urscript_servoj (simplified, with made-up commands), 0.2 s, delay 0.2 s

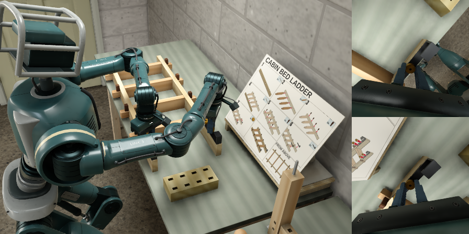R joints 85 3 -74 52 76 -99 85, 576 -25 78, 0 0 -100, -62 -79 0, 22. L joints 89 12 -85 112 90 -95 -146, 323 -24 78, 1 0 -100, -92 -40 -1, 24. Torso joints 270. Base. Camera 66 -1011 964, 28 75 -60, 94 -35 0
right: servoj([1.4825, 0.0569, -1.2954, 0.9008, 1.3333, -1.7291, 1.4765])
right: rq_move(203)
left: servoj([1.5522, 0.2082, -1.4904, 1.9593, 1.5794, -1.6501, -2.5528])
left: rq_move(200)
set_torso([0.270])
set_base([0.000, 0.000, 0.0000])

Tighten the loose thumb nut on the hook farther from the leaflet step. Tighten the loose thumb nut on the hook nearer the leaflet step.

right: servoj([1.4739, 0.0576, -1.2969, 0.8990, 1.3256, -1.7196, 1.4736])
right: rq_move(255)
left: servoj([1.5495, 0.2092, -1.4910, 1.9592, 1.5858, -1.6490, -2.5531])
left: rq_move(255)
set_torso([0.268])
set_base([0.000, 0.000, 0.0005])
